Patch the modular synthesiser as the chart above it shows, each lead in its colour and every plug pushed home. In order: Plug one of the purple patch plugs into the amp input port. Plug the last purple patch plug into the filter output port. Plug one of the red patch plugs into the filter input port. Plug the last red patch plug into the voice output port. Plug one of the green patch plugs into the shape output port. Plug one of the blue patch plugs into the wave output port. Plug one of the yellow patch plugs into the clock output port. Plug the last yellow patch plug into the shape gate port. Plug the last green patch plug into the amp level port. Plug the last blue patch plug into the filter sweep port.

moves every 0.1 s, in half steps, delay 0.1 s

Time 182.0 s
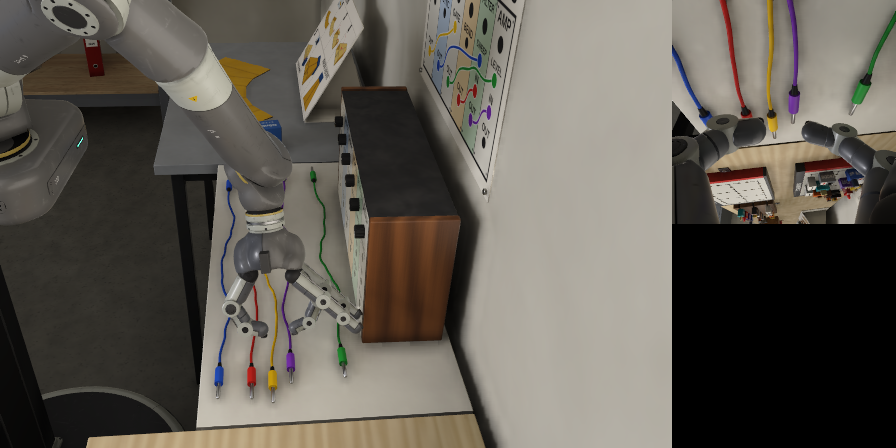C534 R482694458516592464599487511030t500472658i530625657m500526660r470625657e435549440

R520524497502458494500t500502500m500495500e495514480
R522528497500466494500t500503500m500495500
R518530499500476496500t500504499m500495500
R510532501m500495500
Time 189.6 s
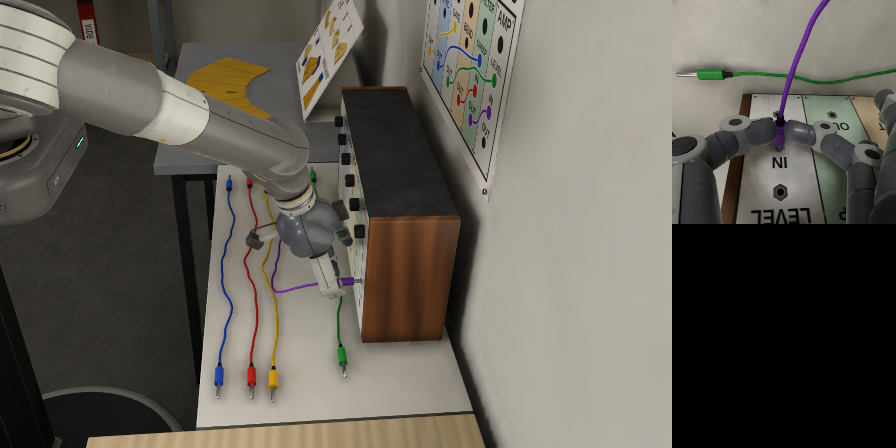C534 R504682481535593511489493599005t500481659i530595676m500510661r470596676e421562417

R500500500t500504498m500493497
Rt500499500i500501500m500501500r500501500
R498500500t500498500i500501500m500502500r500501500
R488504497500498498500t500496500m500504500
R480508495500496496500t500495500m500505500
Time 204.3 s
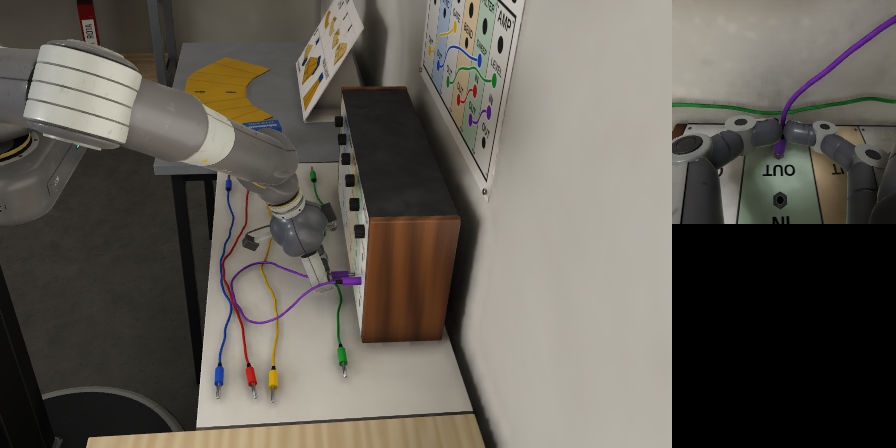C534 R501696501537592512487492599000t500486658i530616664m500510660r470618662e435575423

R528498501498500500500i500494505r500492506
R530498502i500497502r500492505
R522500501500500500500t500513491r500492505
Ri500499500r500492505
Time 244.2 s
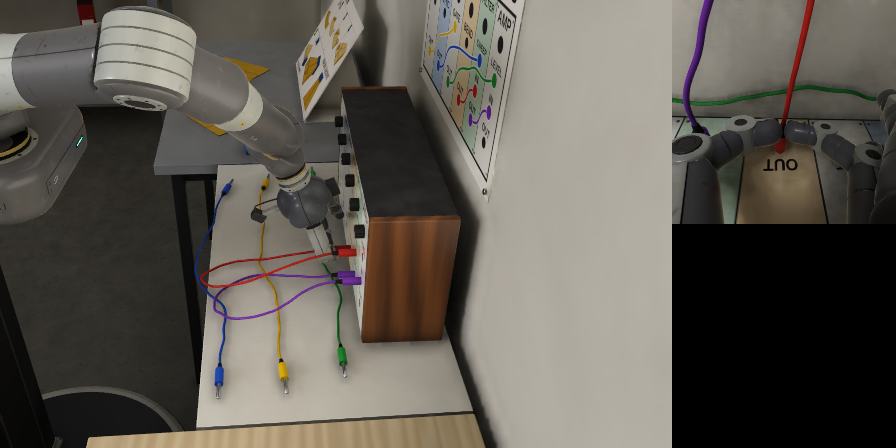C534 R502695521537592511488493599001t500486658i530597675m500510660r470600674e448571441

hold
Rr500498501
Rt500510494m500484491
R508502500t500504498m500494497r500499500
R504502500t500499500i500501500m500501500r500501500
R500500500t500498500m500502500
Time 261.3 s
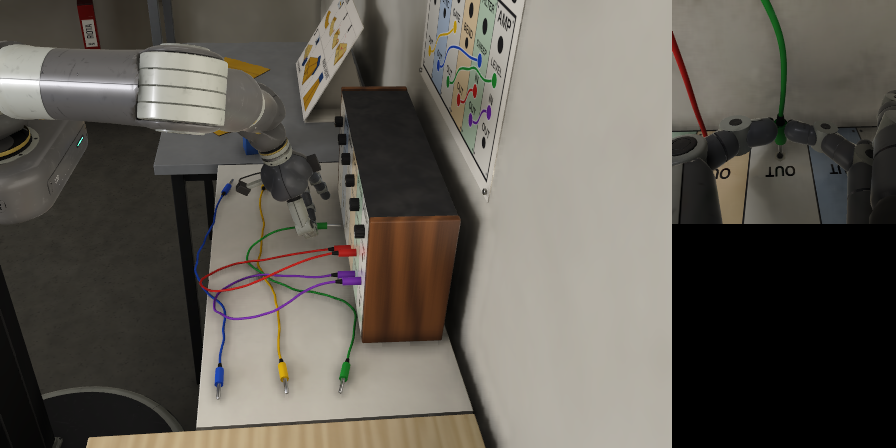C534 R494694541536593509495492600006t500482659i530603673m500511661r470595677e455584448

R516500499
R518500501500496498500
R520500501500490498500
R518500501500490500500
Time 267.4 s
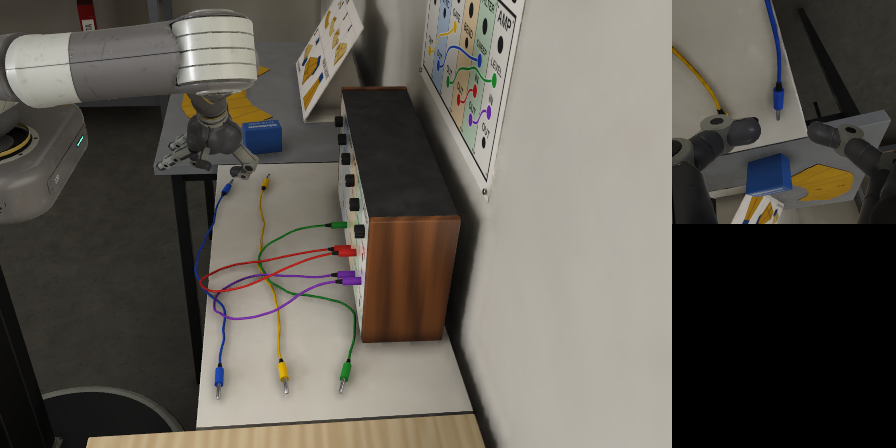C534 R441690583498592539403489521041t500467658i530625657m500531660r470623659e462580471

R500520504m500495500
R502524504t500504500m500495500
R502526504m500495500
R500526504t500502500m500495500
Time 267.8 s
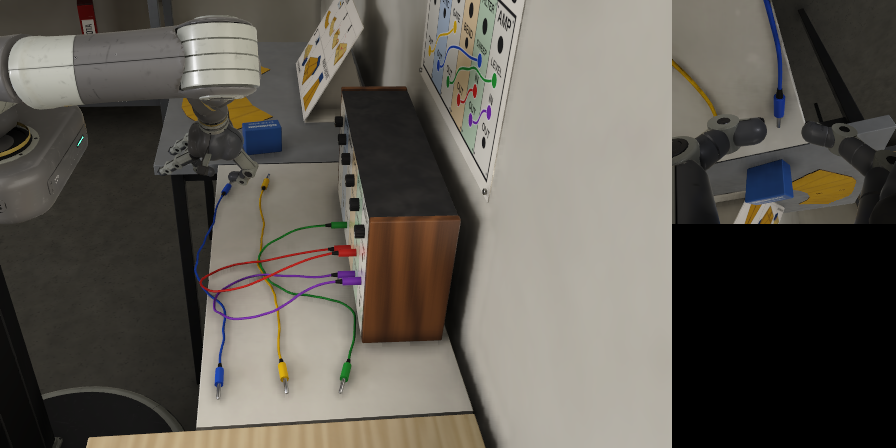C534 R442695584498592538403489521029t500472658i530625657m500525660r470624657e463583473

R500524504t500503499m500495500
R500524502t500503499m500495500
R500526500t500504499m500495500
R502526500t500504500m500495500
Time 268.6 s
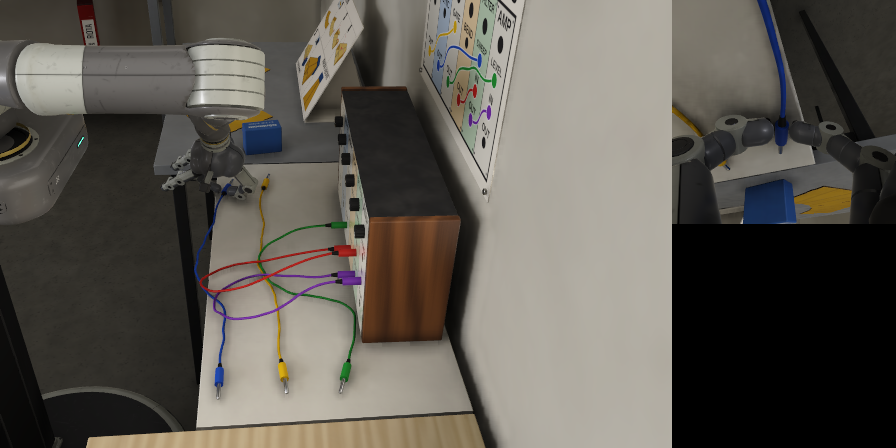C534 R442704584498592539403489521011t500479658i530625657m500514660r470624657e464591475

Rt500504500m500495500
Rt500505500m500495500
Rt500502499i500499501m500496498
Rt500502497i500496503m500495496r500496503
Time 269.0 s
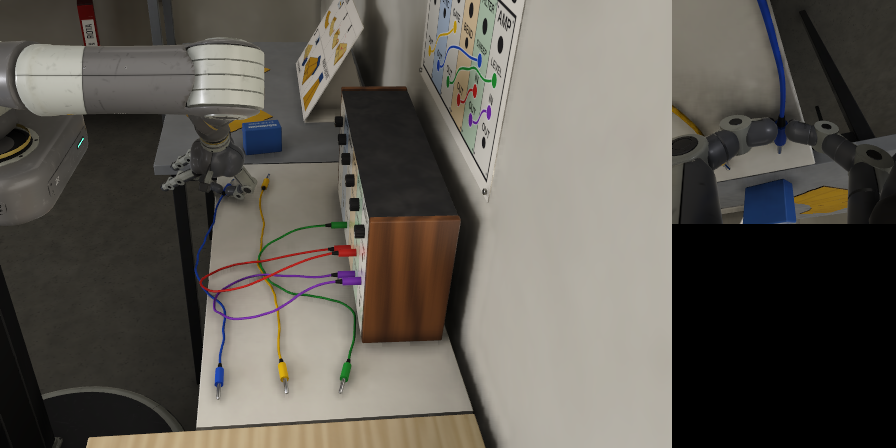C534 R442704584498592539403489521006t500482659i530625657m500511661r470624657e464591475

Rt500505497i500495504m500492495r500494505
Ri500494505m500491495
Rt500506497i500493505r500496504
Rt500507497i500493505m500490495r500495504
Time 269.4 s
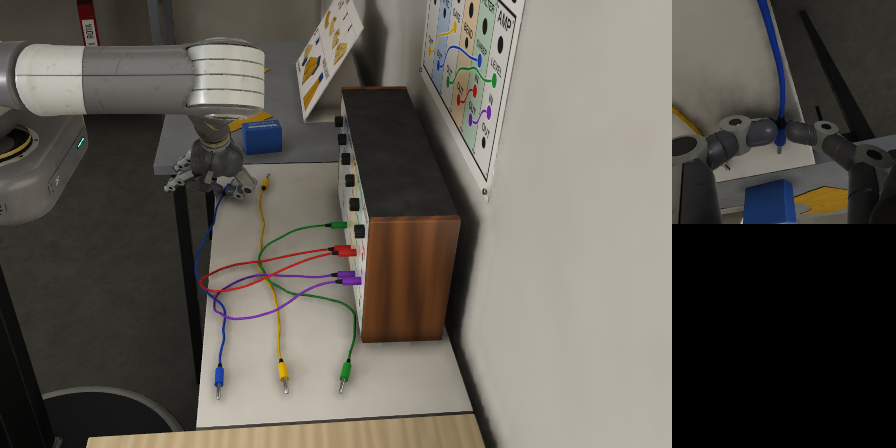C534 R442704584498592538403489521006t500482658i530618662m500511660r470619662e464591475

Ri500494504m500489495r500493505
R500496500
R500476500t500508496i500497503m500487493r500495503
R502454498
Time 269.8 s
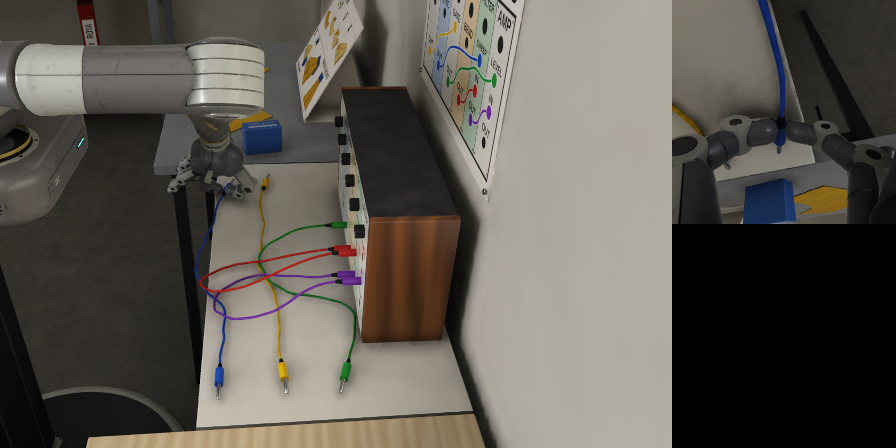C534 R442702584498592539403489521006t500482659i530612666m500511661r470612666e464589474

R515442491500512500500t500509495i500496503m500486492r500497502
R531444482500526500500i500498501m500486491r500497502
R545462474500540498500t500510494m500485490r500497502e490484463
R558482467500548498500i500498501m500484490r500497502e492502466
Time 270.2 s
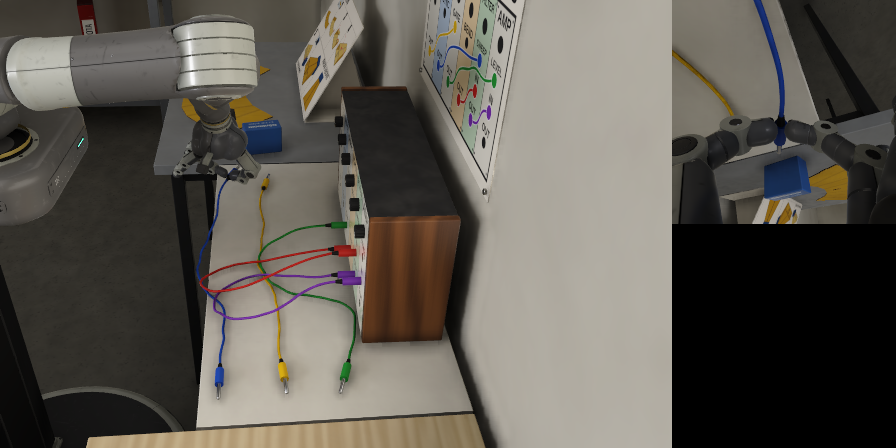C534 R448691581506592538408490539006t500482659i530609669m500511661r470609669e462581468

R562492465500552500500t500511494i500496502r500497502e494504470
R562494465500554500500i500495503m500483489r500497502e493504478
R562492465498554498500e495502484
R562490465498554498500t500512493i500497502m500481488r500497502e497500490
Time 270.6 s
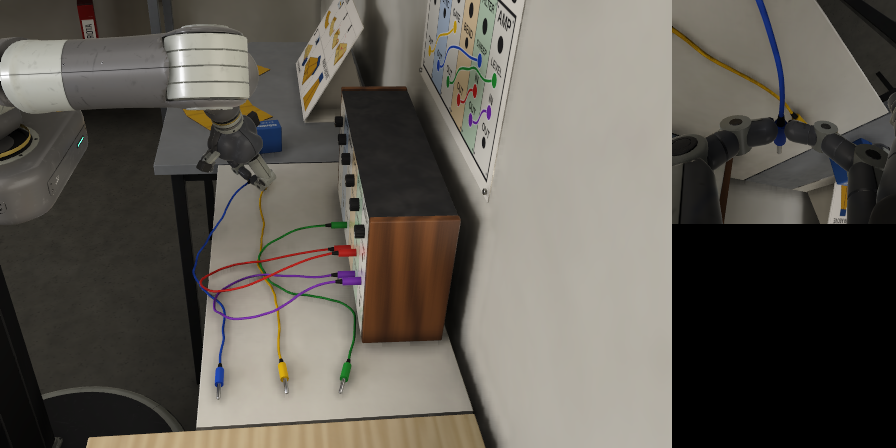C534 R462689572521592532432490572006t500482659i530605671m500511661r470605671e460582462

R562492465498554498500e498496496
R560494465498552498500t500513492i500497502m500480487r500496502e500498500
R562492465498552498500e500496504
R562494467498552498500t500514492i500497501m500479486r500497502e502498506
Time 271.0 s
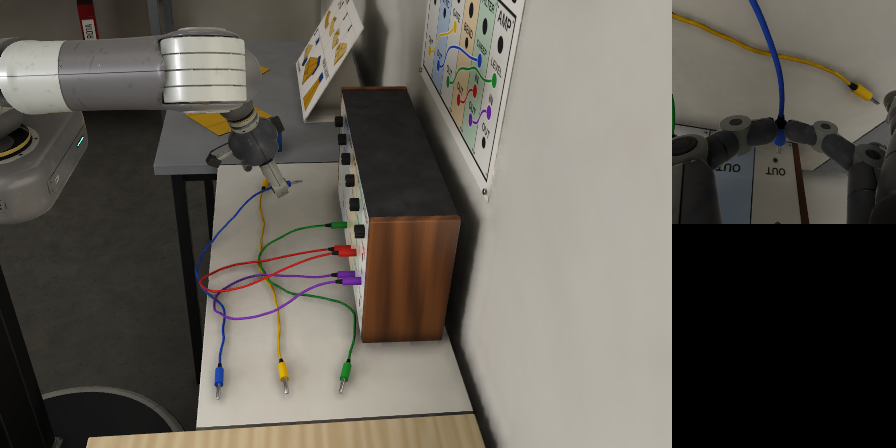C534 R476687564533592520467491594006t500482659i530602673m500511661r470602673e460582461

R559508473498544500500t500514491i500498501m500478485r500497501e505512514
R553524481498534500500t500515491i500497501r500497501e507520512
R541536490498518498500i500497501m500477484r500497501e509528517
R524538497
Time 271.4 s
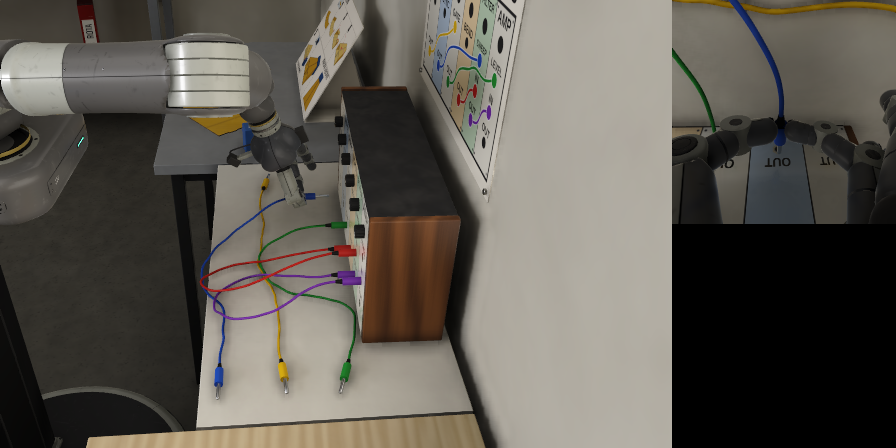C534 R488692560537593510492492599006t500482659i530599674m500511661r470598674e461586463

R510524501t500516490i500497501m500476483r500498501
R502508500
R500500500500500500500i500498501r500497501
hold
R502498500
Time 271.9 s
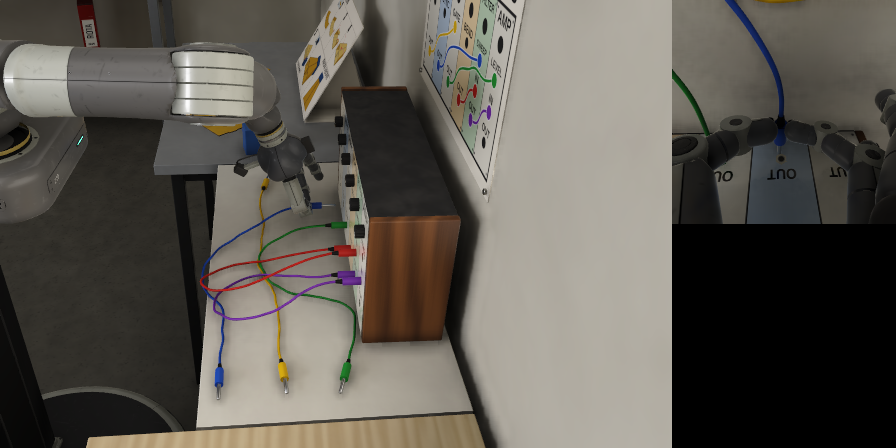C534 R490695559537592510492493599005t500482659i530596675m500511661r470595675e462588464

R510496505500498502500
R520496507
R522498505500498502500
R518498503
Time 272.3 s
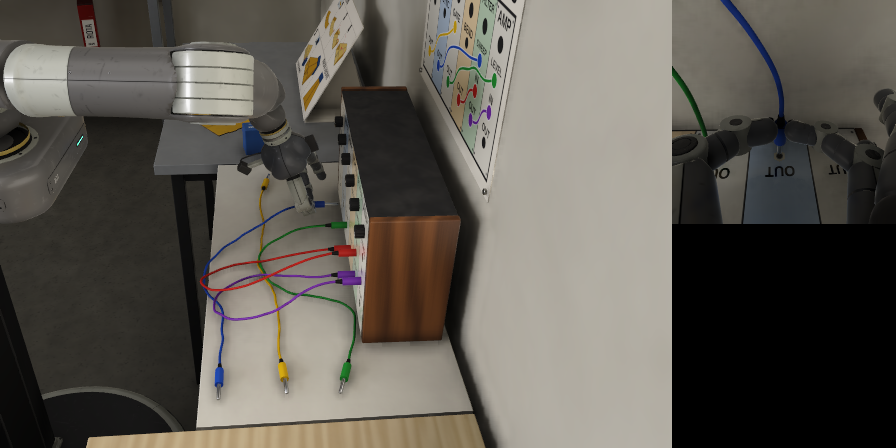C534 R492694560536593510491493599005t500482659i530595676m500511661r470594676e462588464

R516498501
R514500501
R518500501500498500500
R520500501500496500500
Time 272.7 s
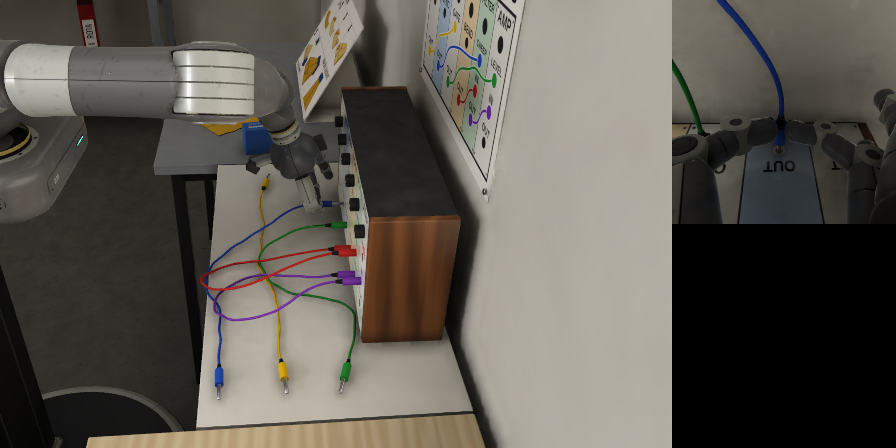C534 R496694561535593510491493599005t500482659i530595676m500511661r470594676e462588465

hold
R508500502
hold
hold
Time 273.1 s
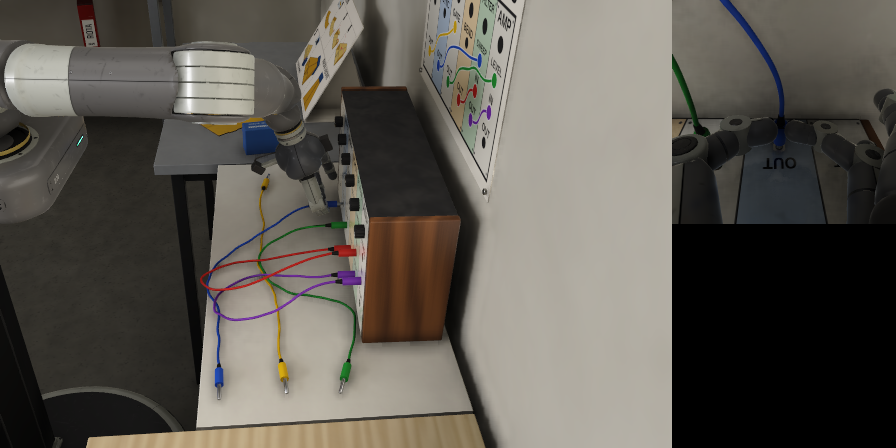C534 R498694561535593511489493599006t500482659i530595676m500511661r470594676e462588465

R500498500t500512493m500481488
Rt500504498m500493497
Rt500499500m500501500
R498500500t500498500m500502500
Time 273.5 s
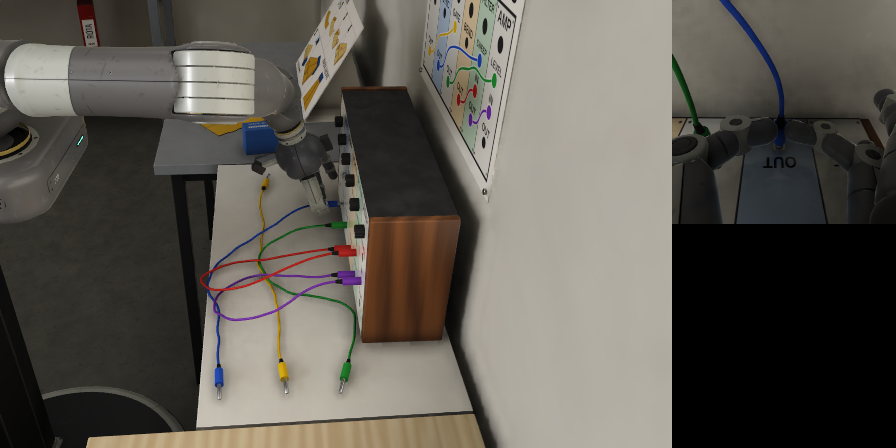C534 R498694561535593511489493599006t500482659i530595676m500511661r470594676e462588465

R486506497500498498500t500496500m500504500e498506494
R478508495500496496500t500496500i500504498m500507500r500504498e498506494
R482506497t500499499i500515492r500514493e500504500
Rt500501499i500517491m500503499r500522487
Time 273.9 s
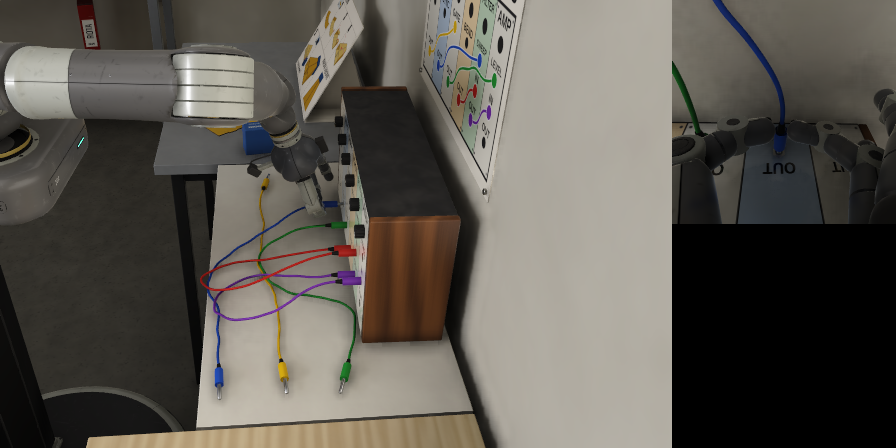C534 R495695560537592511487493599014t500478659i530597675m500515661r470596675e462589464

Rt500502499i500516490r500520488
Ri500514490r500513491
Rt500505500i500513490m500495500r500511492
Rt500505500i500510492
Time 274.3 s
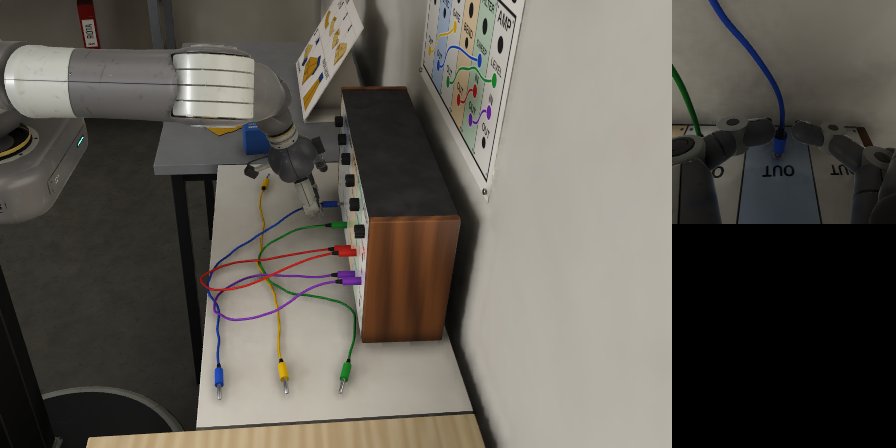C534 R495696560536592511487493599014t500480658i530617663m500517660r470618662e462589464

Rt500505500m500495500
Rt500504500m500495500
Rt500504500m500495500
Rt500504500m500495500
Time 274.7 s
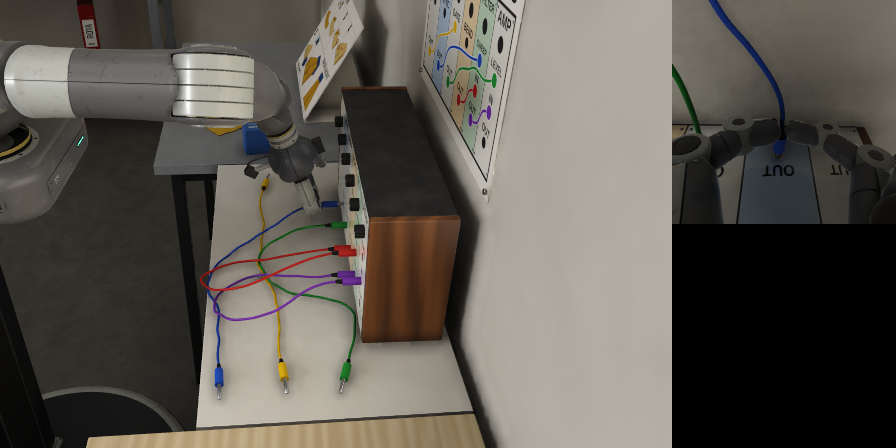C534 R495696560536592511487493599002t500485658i530625657m500511660r470625657e462589464

R502500500t500500499m500499499
R508500500t500505496i500496503m500491494r500498502
R516500501t500510493i500493506m500483489r500494505
R518500501t500514491i500493506m500478486r500491508
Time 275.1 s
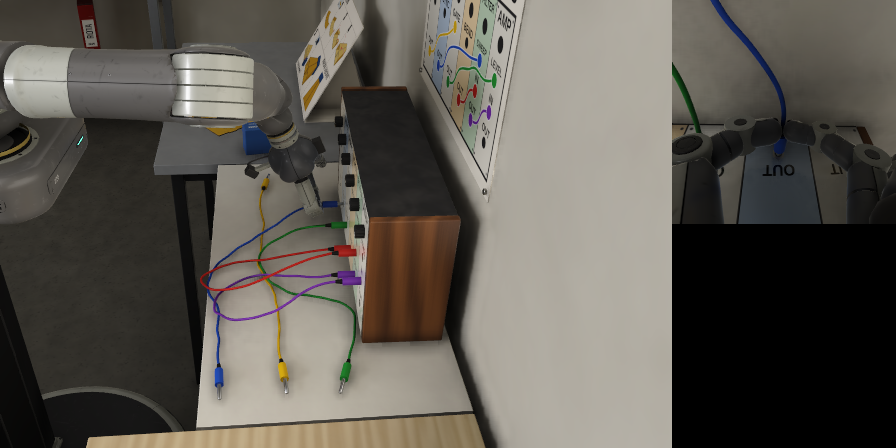C534 R495696560536592511487493599001t500485658i530623658m500510660r470624658e462589464

R524500501i500492506r500492507
R528500501i500492506r500492506
R532500502t500514492i500492506m500478486r500492506
R530500502i500492505r500494504
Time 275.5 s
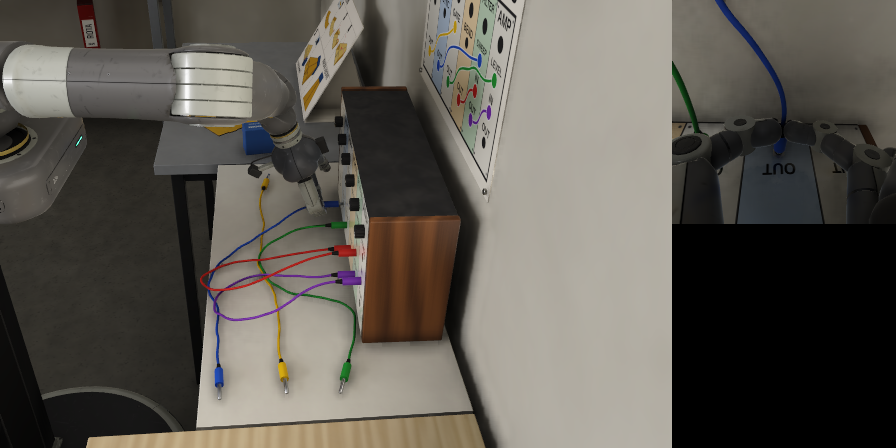C534 R497695561536593511487493599001t500486658i530613666m500510660r470612667e462589464

Ri500492505
Ri500492505
Ri500492505r500502499
Ri500491504
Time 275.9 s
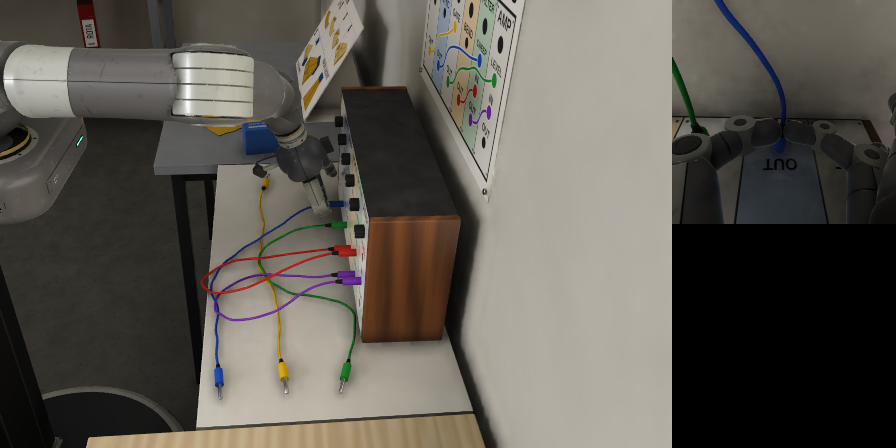C534 R499695561536593511487493599001t500486658i530604672m500510661r470604673e462589464

Ri500494503m500479486r500505497
R508500500t500506495i500504498m500488491r500505496
R504500500t500493499i500516490m500507498r500513490
R498498498t500482500i500516490m500520500r500510492
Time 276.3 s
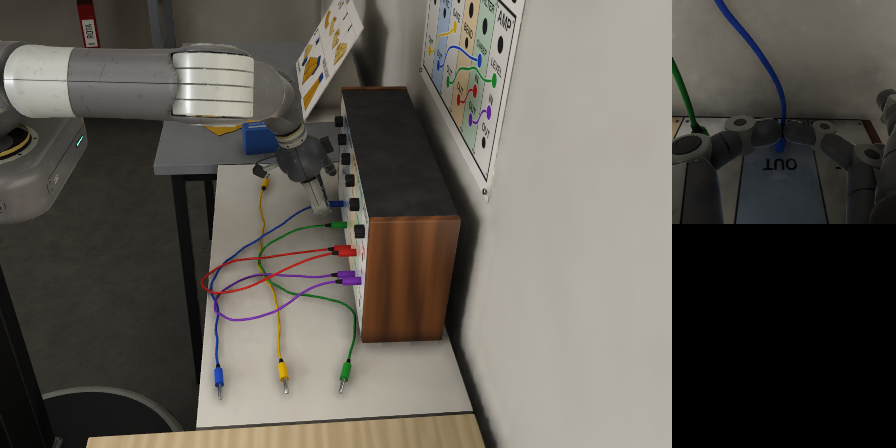C534 R499695561536592511487493599001t500485658i530601674m500510660r470609670e462589464

R492490498t500480502i500516489m500524501r500512491
R480476497t500483502i500512491m500518501r500509493e496486496
R468462496t500492501i500509493m500507500e493474488
R458448502500492500500i500507495e491466489
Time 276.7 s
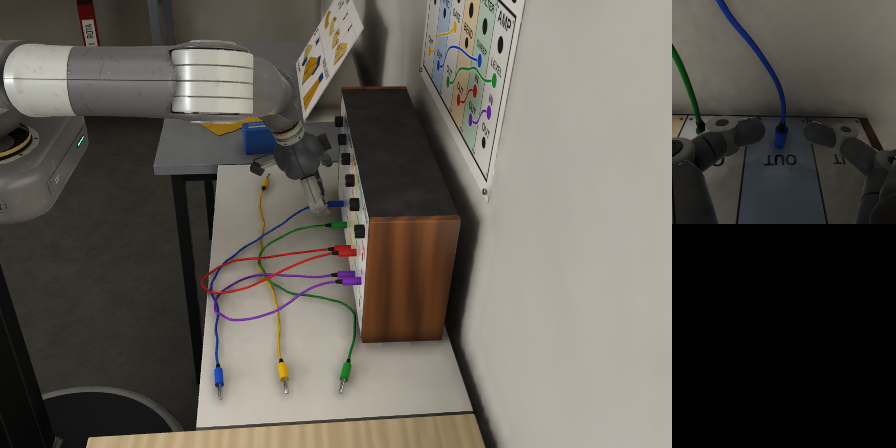C534 R496692560537592512487493599041t500467659i530619661m500531660r470623659e461585463

R453442512500480500500e489460487
R455466526500464502500t500501499e492476492
R458490538500452502500e498498498
R462502542500448500500
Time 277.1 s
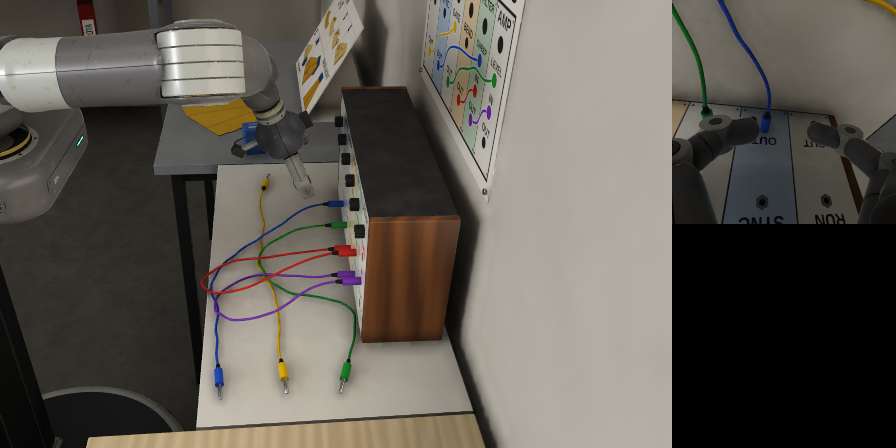C534 R486682564533592519467493594043t500466658i530625657m500532660r470624657e459580461

R462502542502446502500
R460502540502446502500
R460502540502446502500e504512506
R462502540502446502500
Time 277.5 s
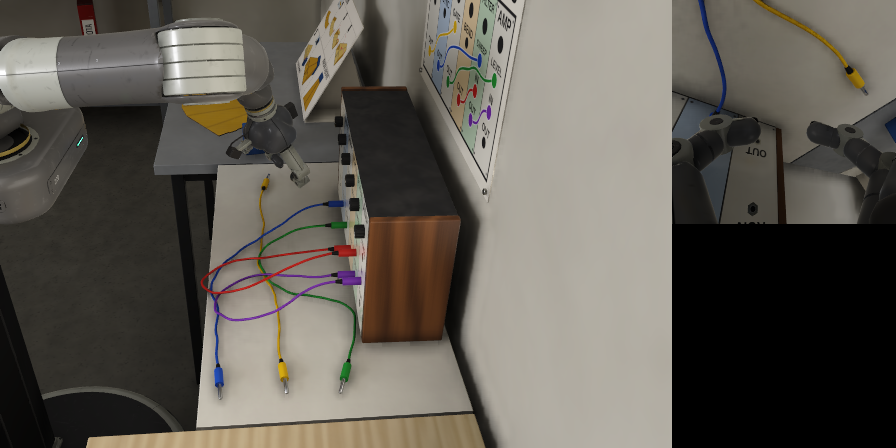C534 R477683574522592531432492573042t500466658i530625657m500532660r470625657e460580462

R462502540502448502500
R462502540502448502500
R462502542502448502500e509516522
R466506538500450504500e511524527
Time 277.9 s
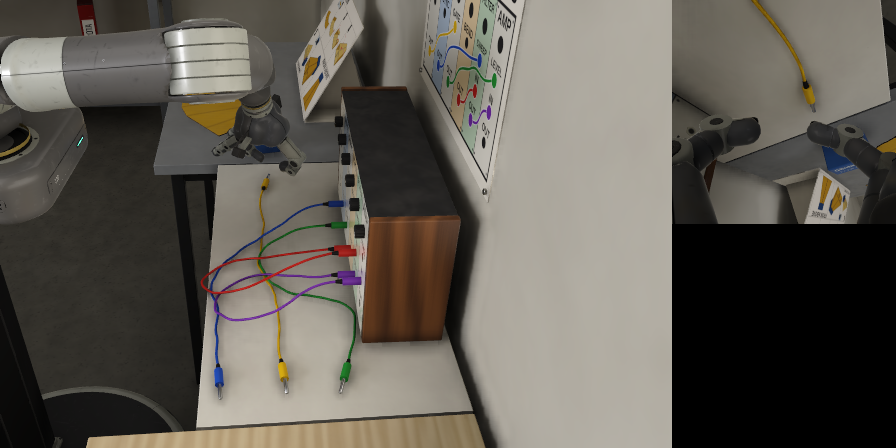C534 R468683583507592538408491539042t500466658i530625657m500532660r470625657e461582467

R470512534500456502500
R487526521502472502500
R502536508
R506524500500498500500
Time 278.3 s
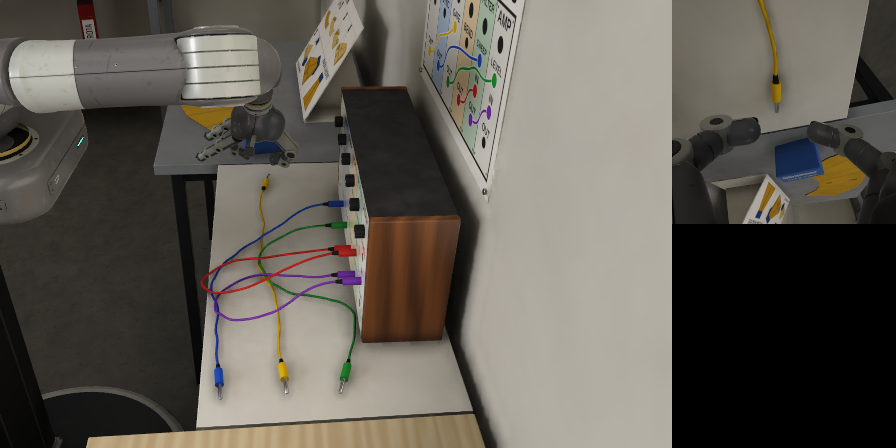C534 R463688590495592538401489513042t500466658i530625657m500532660r470625657e463587472

R502508498
hold
hold
R502510502t500505500m500496500
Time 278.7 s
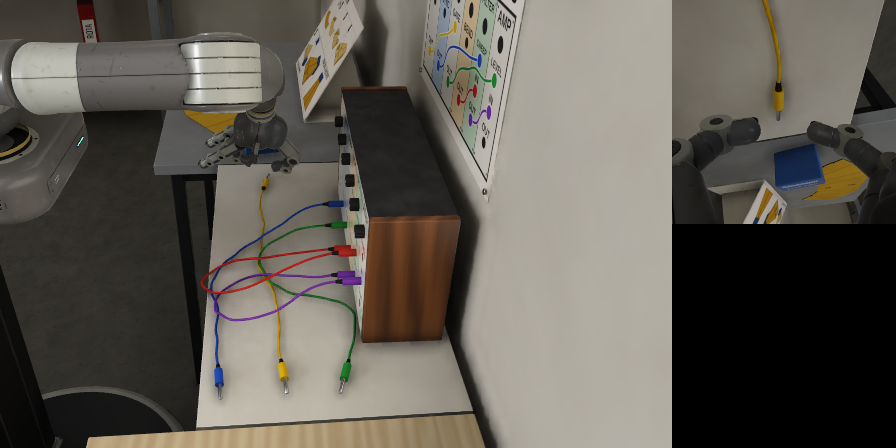C534 R463690589495592538401490513042t500466658i530625657m500532660r470625657e464587472

R502522504t500506500m500495500
R500526504m500495500
R500526504502500500500t500504500m500495500e502522500
R502524504t500503500m500495500e502524498
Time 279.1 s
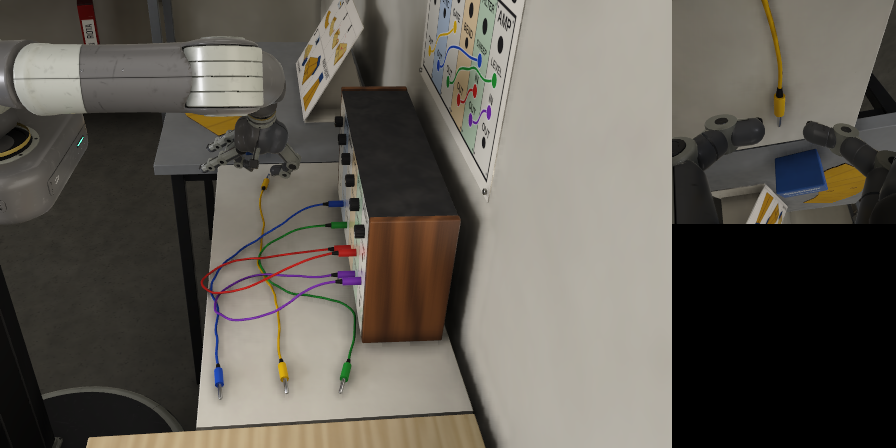C534 R463694590495592538401490513032t500471658i530625657m500527660r470625657e464591474

R502524502m500495500e502518502
R500526502500498500500t500503500m500495500e502514504
R498526500t500503500m500495500e502518502
R500524500t500504500m500495500
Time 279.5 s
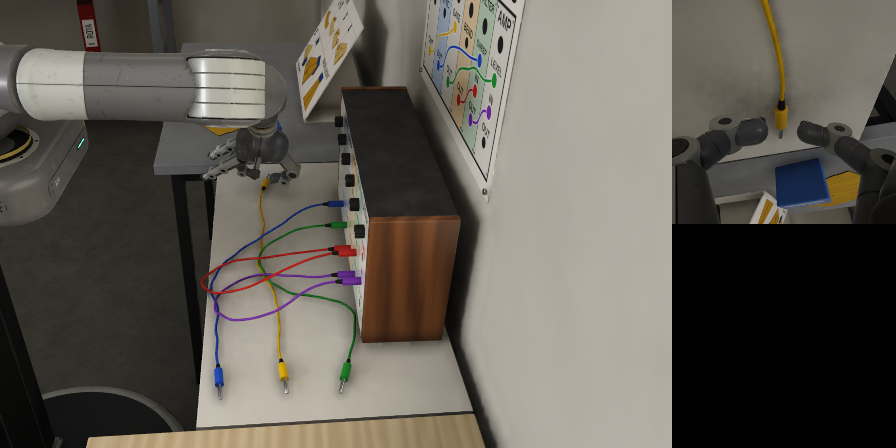C534 R464700591494592539401489512024t500474658i530625657m500521660r470625657e465595474

R502522500t500504499m500495500
R500514500t500504499m500495500
Rt500504500m500495500
Rt500504500m500495500
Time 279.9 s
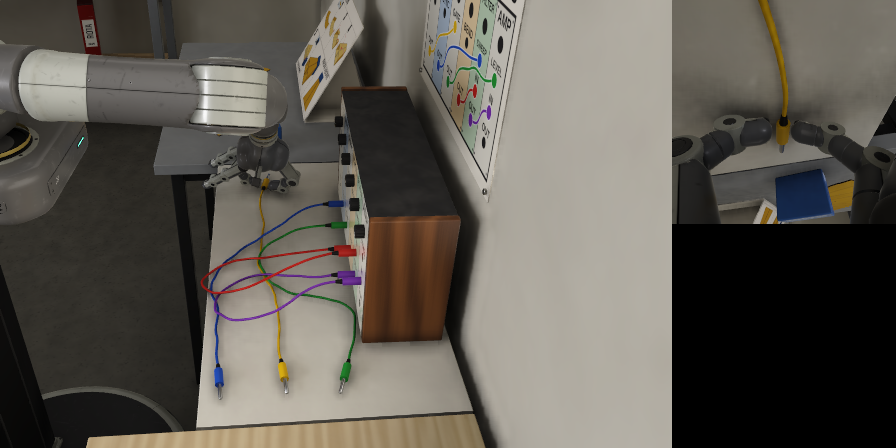C534 R464704591495592539401489512014t500478658i530625657m500515660r470625657e465597475

R500500500t500504500m500495500
Rt500505500m500495500
Rt500505500m500495500
Rt500502499m500496498
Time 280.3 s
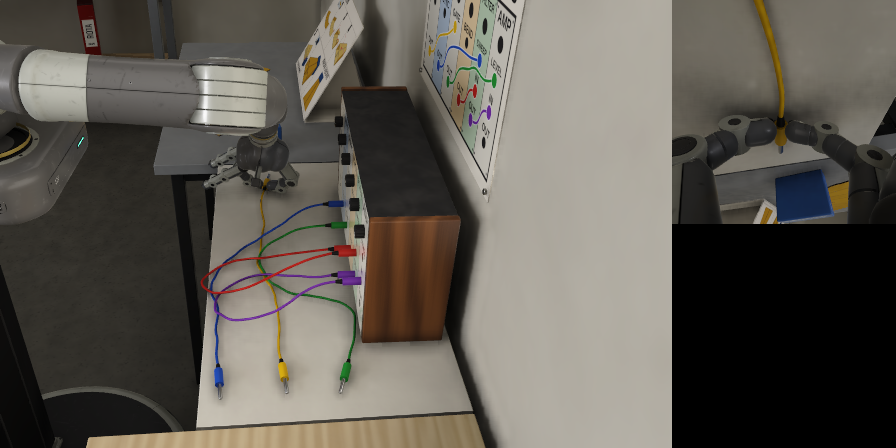C534 R464704591495592539401489512006t500482659i530625657m500511661r470625657e465597475

Rt500507495i500497503m500487491r500497503
Rt500512491i500493506m500479485r500493506
Rt500514491i500491507m500477484r500492506
Rt500516491i500490508m500476484r500492506
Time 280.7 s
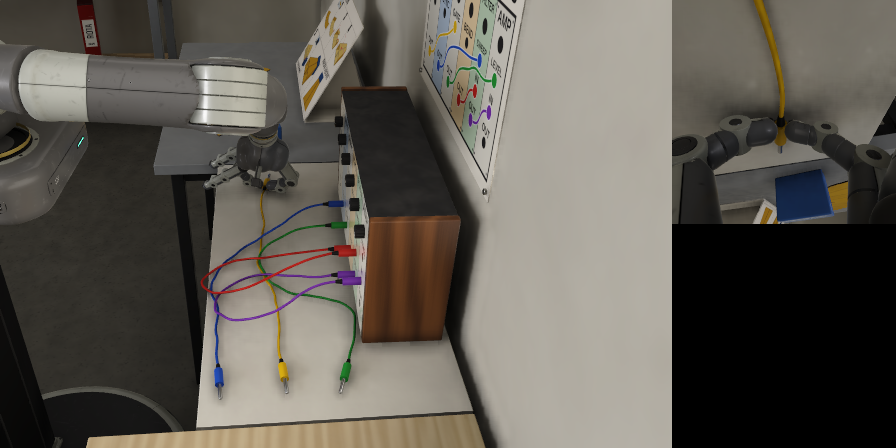C534 R464704591495592539401489512006t500482658i530620662m500511661r470620661e465597475

Ri500493505r500492506
R500496500i500496502r500492505
R500476500i500498501m500475483r500492505
R502452500500504500500r500492505
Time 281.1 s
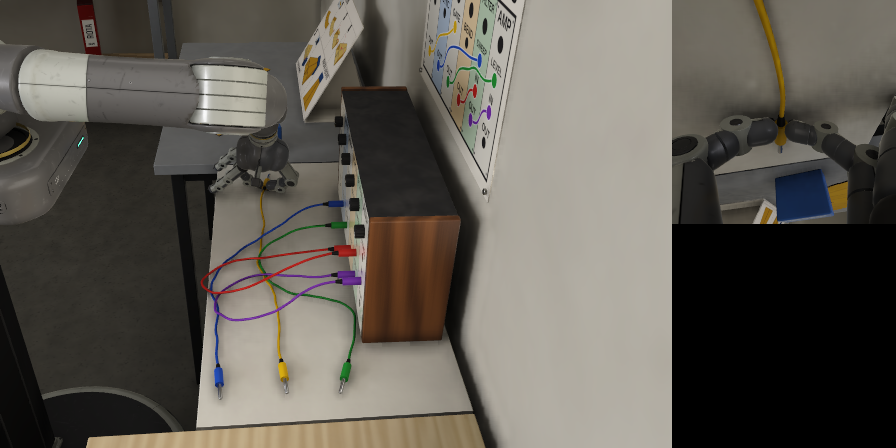C534 R464703591494592539401489512005t500482659i530607671m500511661r470610668e465595475

R506442496500516500500i500503498r500492505e495460482
R515444491500530498500r500492505e493462480
R521462487500542498500r500493504e495474488
R523482485500550500500e496484492
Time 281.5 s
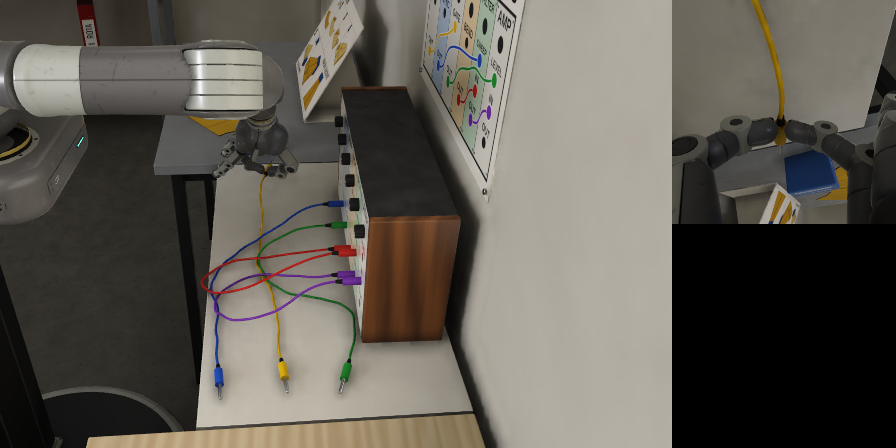C534 R466691590502592539405490528005t500482659i530604673m500511661r470601674e463588471

R527492485498556500500e498488496
R527494485498556498500e500492504
R525492485498556498500e501494510
R527492485498556498500
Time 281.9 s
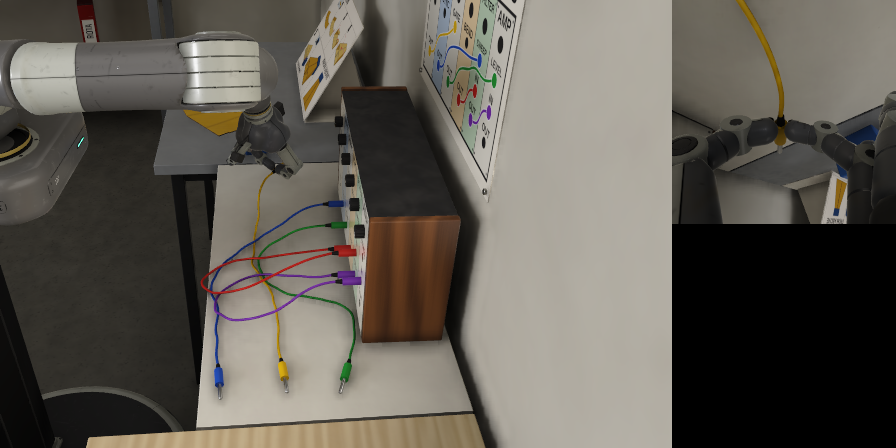C534 R472689586518592534425491565005t500482659i530605672m500511661r470598675e463586472

R527492485498556500500
R527492485498556500500e503496522
R527490485498556498500e503496524
R527494483498554498500e503494528
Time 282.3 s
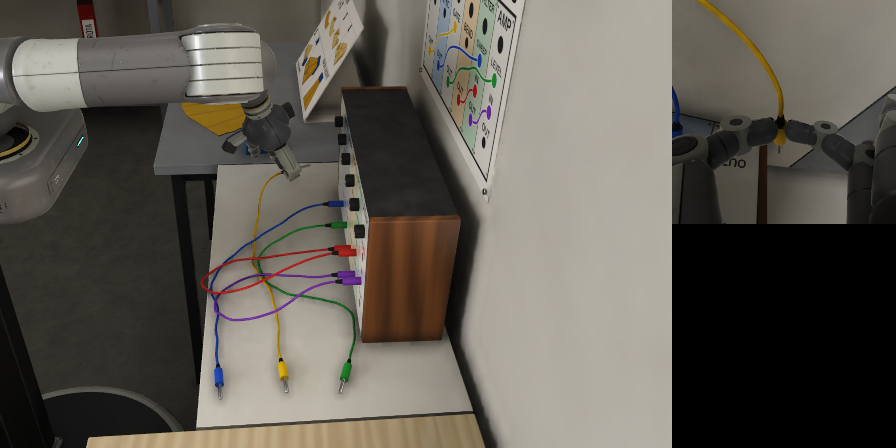C534 R479687582531593523459491591005t500482659i530605672m500511661r470598675e464585476

R531508488498548498500e504504530
R533524490498538500500e505514528
R530536496498522500500e505524520
R524538499e505530514
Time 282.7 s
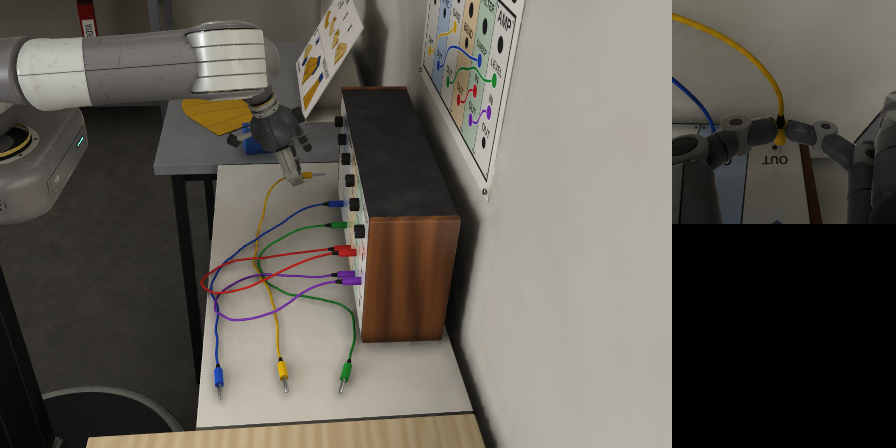C534 R486690579536593510491492599005t500482659i530605672m500511661r470598675e465588482

R512526501
hold
hold
hold
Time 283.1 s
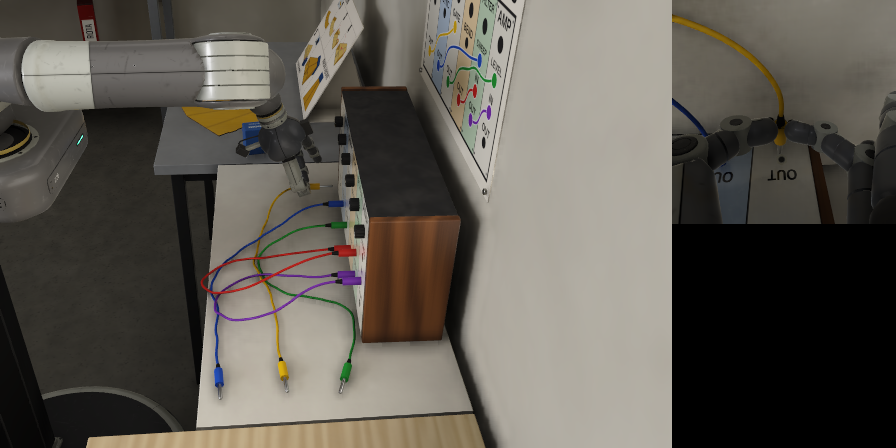C534 R488695580537593509493493599005t500482659i530605672m500511661r470598675e465591483

hold
hold
R510498505
R520496507500500502500
R522496505
